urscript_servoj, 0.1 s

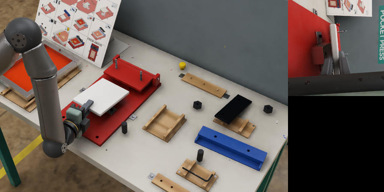R joints 2 46 -28 135 114 100 102, 497 -10 74, 71 69 -13, 12 7 99, 12. Torso joints 499. Base. Camera 293 -995 1121, 27 65 -71, 92 -38 0
servoj([0.0404, 0.7998, -0.4962, 2.3552, 1.9817, 1.7389, 1.7831])
rq_move(228)
set_torso([0.499])
set_base([0.000, 0.000, 0.0000])

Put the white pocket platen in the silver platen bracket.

servoj([0.0607, 0.8215, -0.4718, 2.3481, 1.9842, 1.7418, 1.7615])
rq_move(255)
